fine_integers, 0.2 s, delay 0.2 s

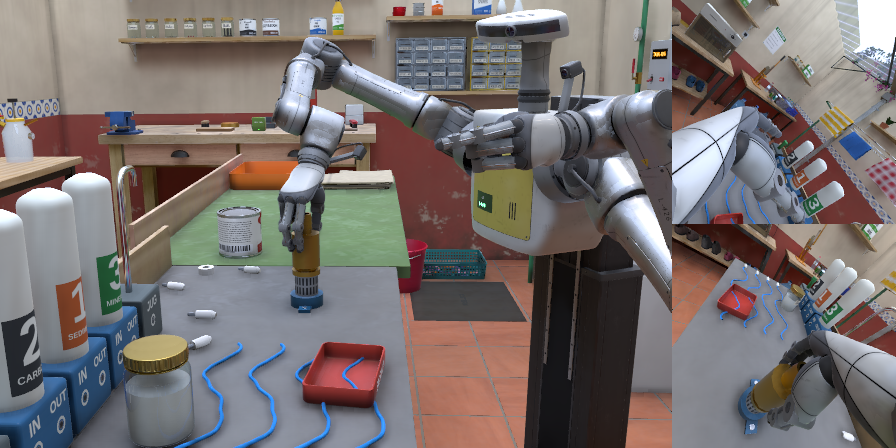R 554 -11 132, -1 0 -100, 74 68 0, 63, tips 12 11 134, 26 90 135, 7 90 135, -11 44 71. L 485 420 366, 83 -55 -11, -55 -83 0, 73, tips 9 10 133, 17 -112 134, 7 -47 81, -11 -44 72. Base. Camera 900 1162 457, -32 -92 -23, -94 33 -1
55393,-1082,13231,-12622,-28676,13,6327,1208,1088,13396,2578,9026,13511,703,9045,13527,-1107,4390,7062,48452,41976,36584,20022,-6102,17919,7344,874,1011,13301,1677,-11212,13419,661,-4695,8063,-1104,-4365,7176,0,0,0

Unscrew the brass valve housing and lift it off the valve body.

55423,-984,13405,-22140,-22282,58,6235,1207,1184,13397,2607,9075,13561,709,9076,13547,-1108,4384,7050,48382,42076,36602,20026,-6113,17915,7363,877,987,13310,1704,-11244,13480,683,-4682,8119,-1106,-4365,7166,0,2,1
